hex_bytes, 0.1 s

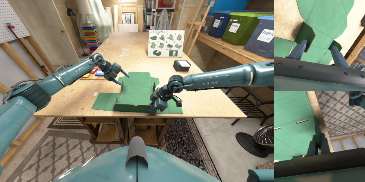R 75 425 313, -41 91 7, -12 3 -99, 9. L -93 373 516, 61 77 20, 73 -64 24, 70. Base. Head 0 43. Camera 471, 0 68 73, 100 0 0

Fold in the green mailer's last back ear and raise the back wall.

800800800800800800FFF7D583E88688B7FA7FC5CC800800800800800
